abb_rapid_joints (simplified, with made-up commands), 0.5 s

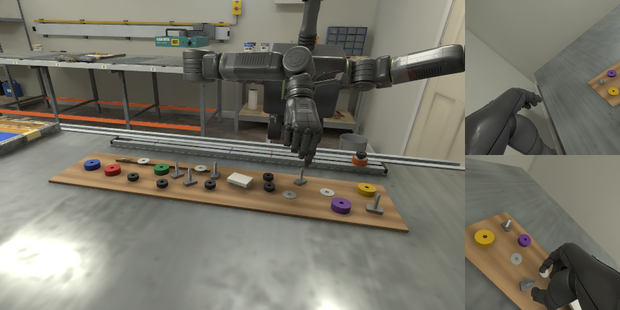R joints 112 20 -88 94 -117 78 -114, 597 5 68, 0 0 -100, 98 18 0, 16, tips 15 25 125, 16 68 126, 6 43 74, -10 40 66, -21 39 60. L joints 136 60 -69 85 86 -106 24, 505 384 332, 0 0 -100, -100 0 0, 96, tips 15 12 123, 21 -106 124, 4 -106 125, -13 -107 122, -28 -104 102. Torso joints 132. Base. Camera 1186 -51 337, -89 -17 -42, -20 98 2
T_ROB_R: MoveAbsJ [111.7,19.7,-87.7,93.6,-116.5,78.2,-113.5], v10, fine, tool0;
T_ROB_R: g_MoveTo 16.3;
T_ROB_R: Set_thumb [14.9,24.6,124.8];
T_ROB_R: Set_index [15.5,68.5,125.6];
T_ROB_R: Set_middle [6.2,43.5,74.4];
T_ROB_R: Set_ring [-9.8,40.3,66.2];
T_ROB_R: Set_little [-20.7,39.0,59.7];
T_ROB_L: MoveAbsJ [136.1,60.1,-69.0,85.2,86.0,-106.1,24.2], v10, fine, tool0;
T_ROB_L: g_MoveTo 96.0;
T_ROB_L: Set_thumb [15.1,12.0,123.1];
T_ROB_L: Set_index [21.1,-105.7,124.2];
T_ROB_L: Set_middle [4.0,-106.2,125.3];
T_ROB_L: Set_ring [-12.5,-106.9,121.5];
T_ROB_L: Set_little [-28.1,-104.4,102.2];
Set_torso [132.0];
Set_base [0.0,0.0,0.0];

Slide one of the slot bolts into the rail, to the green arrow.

T_ROB_R: MoveAbsJ [110.3,20.0,-88.6,94.2,-118.1,77.2,-112.6], v20, fine, tool0;
T_ROB_R: g_MoveTo 6.1;
T_ROB_R: Set_thumb [14.8,31.6,124.8];
T_ROB_R: Set_index [15.5,62.5,125.6];
T_ROB_R: Set_middle [6.2,44.2,74.5];
T_ROB_R: Set_ring [-9.8,39.9,65.5];
T_ROB_R: Set_little [-21.2,39.0,59.7];
T_ROB_L: MoveAbsJ [136.2,60.1,-69.0,85.3,86.1,-106.2,24.3], v10, fine, tool0;
Set_base [-0.1,0.1,0.0];
